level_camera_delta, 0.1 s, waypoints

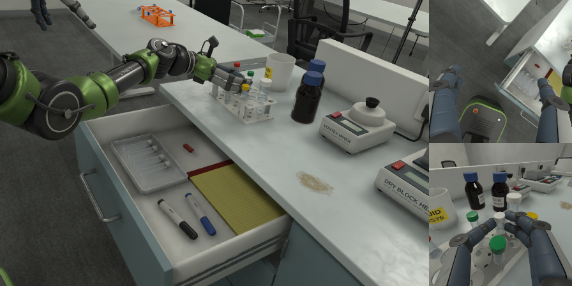R 118 368 859, 96 23 -16, -15 -7 -99, 11, tips 0 -14 145, 12 15 147, -12 12 147. L -347 272 904, 31 89 32, 91 -18 -38, 126, tips 0 75 145, 12 -74 147, -12 -74 147. Camera 590, 6 55 83, 99 -10 0

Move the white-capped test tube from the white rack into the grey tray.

R500497500500500500489t500509497i500491497m500493497 L500500500500501500500
